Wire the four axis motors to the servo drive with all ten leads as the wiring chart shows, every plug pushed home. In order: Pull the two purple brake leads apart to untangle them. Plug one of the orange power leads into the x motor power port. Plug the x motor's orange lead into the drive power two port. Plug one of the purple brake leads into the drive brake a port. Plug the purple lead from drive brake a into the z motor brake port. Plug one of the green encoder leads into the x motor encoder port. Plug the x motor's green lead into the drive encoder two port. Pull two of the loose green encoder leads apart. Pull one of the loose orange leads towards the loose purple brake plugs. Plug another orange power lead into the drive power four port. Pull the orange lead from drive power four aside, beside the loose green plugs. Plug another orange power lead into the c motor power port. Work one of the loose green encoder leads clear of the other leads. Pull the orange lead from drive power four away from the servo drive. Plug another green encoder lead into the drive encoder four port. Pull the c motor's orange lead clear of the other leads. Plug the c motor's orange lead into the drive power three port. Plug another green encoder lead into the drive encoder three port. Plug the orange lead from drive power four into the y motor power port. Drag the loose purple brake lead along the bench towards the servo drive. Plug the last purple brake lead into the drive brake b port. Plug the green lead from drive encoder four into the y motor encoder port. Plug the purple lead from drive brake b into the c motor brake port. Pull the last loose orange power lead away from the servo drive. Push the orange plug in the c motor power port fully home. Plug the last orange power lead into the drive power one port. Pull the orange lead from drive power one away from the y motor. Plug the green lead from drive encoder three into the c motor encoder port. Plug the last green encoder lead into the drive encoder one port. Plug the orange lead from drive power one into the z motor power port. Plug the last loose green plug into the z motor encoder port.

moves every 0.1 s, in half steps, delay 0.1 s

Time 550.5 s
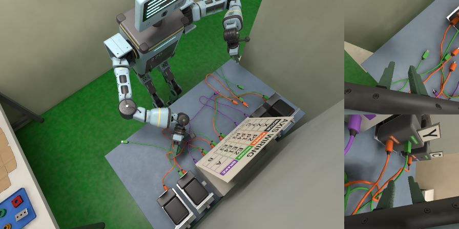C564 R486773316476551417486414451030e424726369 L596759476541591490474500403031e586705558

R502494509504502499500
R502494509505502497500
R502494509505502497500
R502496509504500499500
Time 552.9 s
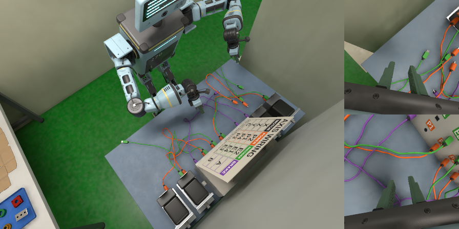C564 R533769391541590483526471408030e439729373 L596759476541591490474500403031e586705558

R563500610532458497500
R563506610532460497500
R560516607529462499500
R553534595523468499500e557526543
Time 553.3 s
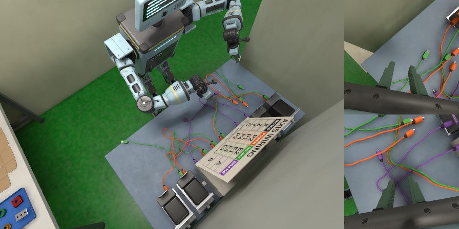C564 R547770416542589517553491416030e452734381 L596759476541591490474500403031e586705558

R547556584518474500500e551530545
R539568567512482501500
R530570553508488502500
R520554534504492501500
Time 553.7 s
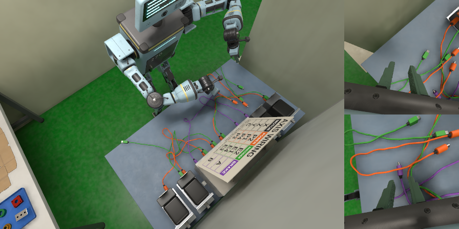C564 R555782430538587531565499424030e460739389 L596759476541591490474500403031e586705558

R511532515
R503514503
hold
hold
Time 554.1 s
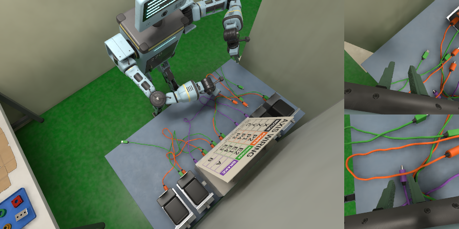C564 R557788433537587533567500425030e463743393 L596759476541591490474500403031e586705558

R500500500
R500502500500500500496
R503506503500502500500
R507512506500506500500
R511522507500510498500
R512530509500510498500
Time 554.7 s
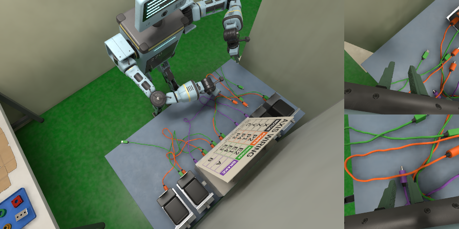C564 R558790434538587532564500423026e463744395 L596759476541591490474500403031e586705558

R510532509500506500500
R507528506500504500500
R502522500500502500500
R500520500
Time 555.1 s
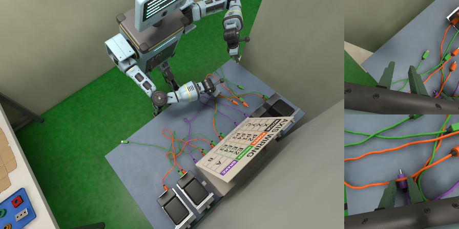C564 R560795436540586531561500421025e464747397 L595759476541591490474500403031e586705558

hold
R498516500499500504490
R498516500499500504490
R500514500499500504490
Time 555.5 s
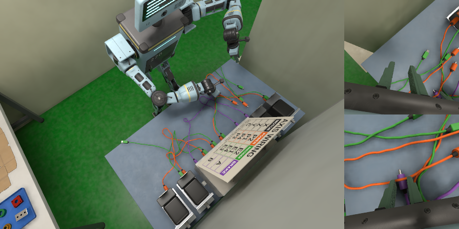C564 R560796436541586531561500421020e464747397 L595759476541591490474500403031e586705558

R498512500500500502490
R498512500500500502491
R498512500499500504491
R498512500499500504492
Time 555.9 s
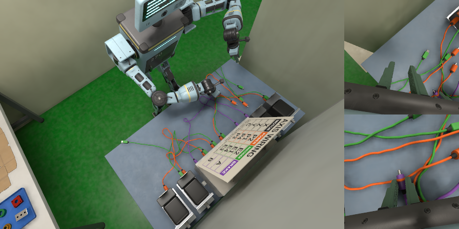C564 R560796436541586531561500421017e464747397 L595759476541591490474500403031e586705558

hold
hold
R497494497
R493476494
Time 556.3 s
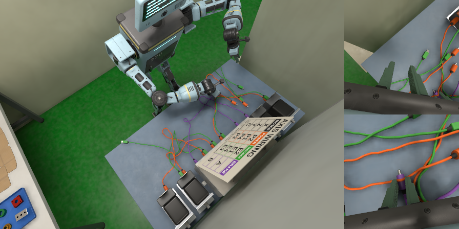C564 R560796436540586531561500421017e464747397 L595759476541591490474500403031e586705558

R484450482500506500500
R465436465500514498500e464474452
R444442445501520496500e437480437
R429456429503526497500e417490436
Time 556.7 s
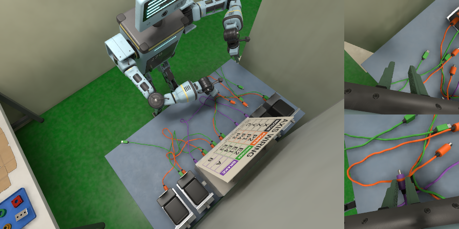C564 R553784428544586527553499415017e456743388 L596759476541591490474500403031e586705558

R421470419503530497500
R418480416503532497500
R416488413503534495500
R417488412501536494500
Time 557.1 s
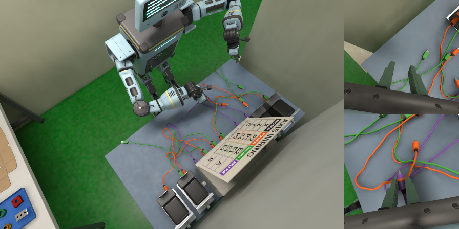C564 R535779409552584517531500405017e433743377 L596759476541591489474500403031e586705558

R416490413501538496500
R416490413501538496500e394488480
R417490412499536494500e394482488
R415490411499536494500e394482495
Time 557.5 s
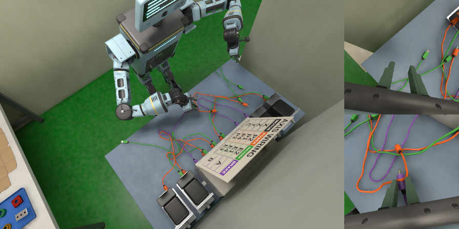C564 R517777390558581501503500400017e410741372 L596759476541591490474500403031e586705558

R413490411499536496500
R413492411499536496500
R413488411499536496500
R413490411499536496500
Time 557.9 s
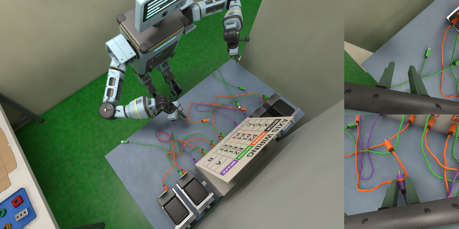C564 R498774370560579485475500403017e388736374 L596759476541591490474500403031e586706558

R415490411497538495500
R412490413497538495500
R410490412497536495500e430458524
R411490410497536497500e437456524
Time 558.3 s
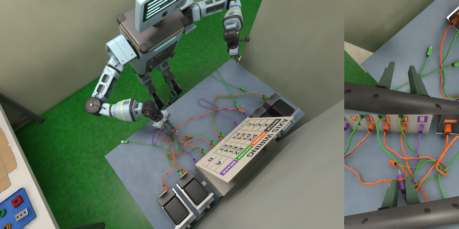C564 R481772353557576469452500412017e375731377 L596759476541591490474500403031e586706558

R410488412497534497500
R412488414497532497500
R415488417497528497500
R420486423497522497500
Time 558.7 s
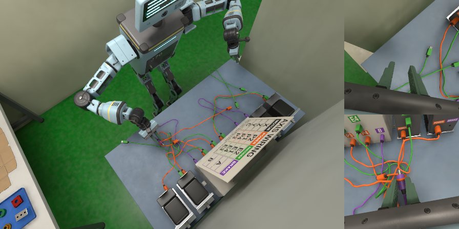C564 R460770332548574453430500428017e361721384 L596759476541591490474500403031e586705558

R440490444496516499500
R462492464498510500500
R482496483
hold
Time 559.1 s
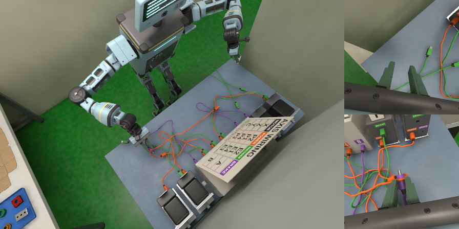C564 R450768323545573449425500434017e357718386 L596759476541591490474500403031e586705558

hold
R500500500
hold
hold
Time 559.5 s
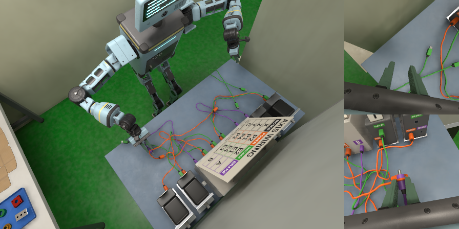C564 R450768323545573449425500434017e357718386 L596759476541591490474500403031e586705558

B503496500
B509489500
B516481499
B521475499
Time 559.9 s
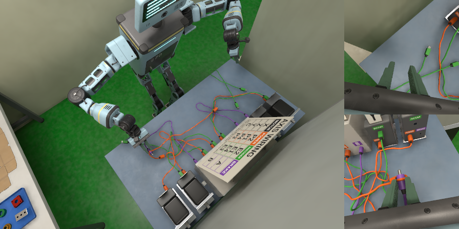C564 R450767320545573448425499434017e357718384 L595759473541591489474500403031e586705555

B524471499
B526469500
B526469500
B524471499
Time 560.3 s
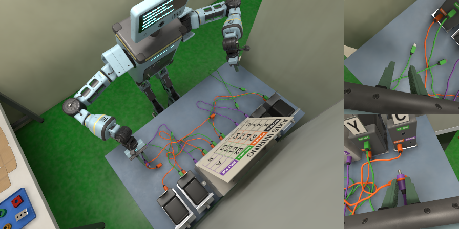C564 R446768303545573449425500434017e354718368 L592759455541591489474500403031e583705539

B520475499
B515481500
B510488500
hold
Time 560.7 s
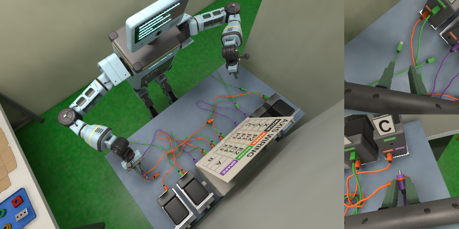C564 R443768289545573449425500434017e351718353 L589759441541591490474501403031e580705523

hold
hold
hold
hold
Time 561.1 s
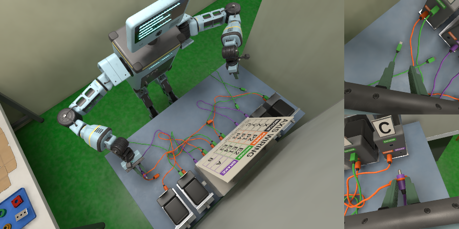C564 R444768290545573448425500434017e351718353 L589759442541591489474500403031e580705523

hold
hold
hold
R508500510
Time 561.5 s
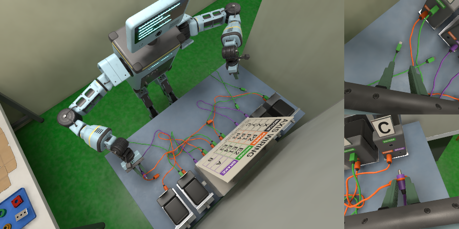C564 R443768289545573448425500434017e351718353 L589759442541591489474500403031e580705523

R517502523
R531502543
R543504558
R552504566
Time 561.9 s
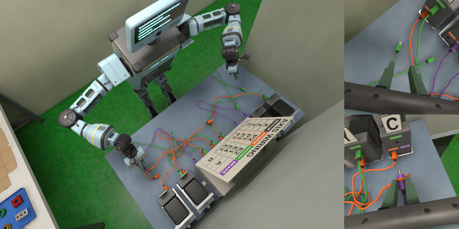C564 R450768298545573448425500434017e352720352 L589759441541591489474500403031e580705523

R553506571
R555506571
R555506571
R555506571
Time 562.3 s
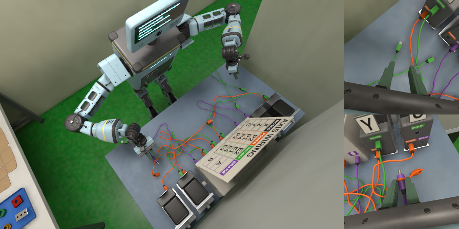C564 R461769313545573448425500434017e359727348 L589759441541591489474500403031e580705523

R553506571e552538480
R553504571e559538479
R555502571e566542481
R555506571
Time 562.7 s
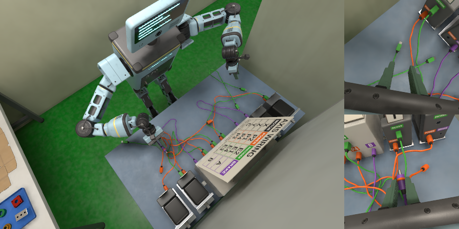C564 R473770329545573448425500434017e372736344 L589759441541591490474501403031e580705523

R553504571
R553506571
R553504571
R553504571e590536502
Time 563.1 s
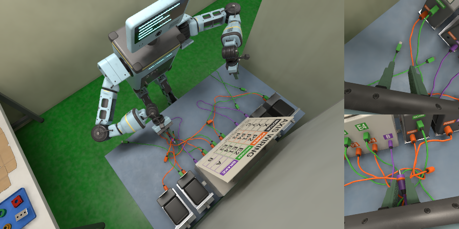C564 R484771344545573448425500434017e390747343 L589759441541591490474500403031e580705523

R555504571e593532506
R555504571e594532513
R554506573e594530519
R552504573
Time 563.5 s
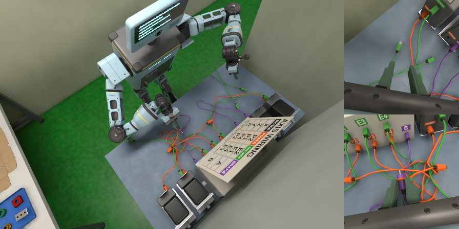C564 R496772360545573448425500434017e411754345 L589759441541591490474501403031e580705523

R552504573
R553504571
R553504571e586514538
R555504571e583508541
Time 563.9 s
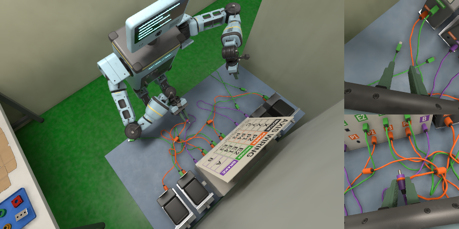C564 R507773376545573448424500434017e430758353 L589759441541591490474501403031e580705523

R555504571502498500500e577508546
R553504571e572504549
R553504571e574490543
R552504573e575476539
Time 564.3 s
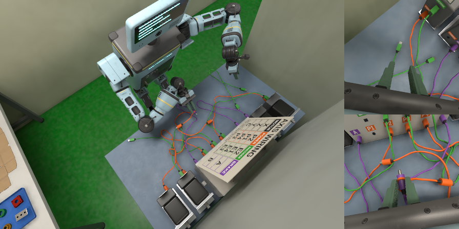C564 R519774391545573449425500434017e448758363 L589759441541591490474501403031e580705523

R553504571e570476544
R553504571e563484555
R551504570e556492559
R539500557
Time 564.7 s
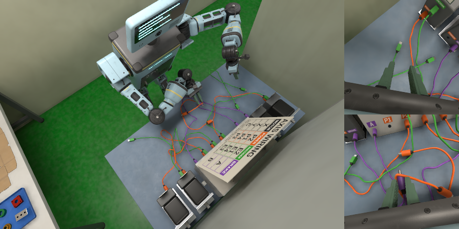C564 R530775407545573449425500434017e462754375 L589759441541591489474500403031e580705523

R525496539
R497492505e511474488
R467486473e495452445
R448478450e479446425
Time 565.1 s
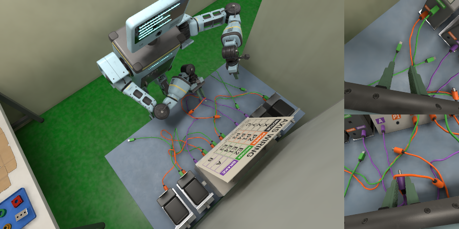C564 R530773409545573449425500434017e465749373 L589759442541591489474500403031e580705523

R440478442500500500500e465450423
R437478439e456458427
R437476439e452454428
R437478437e450436428
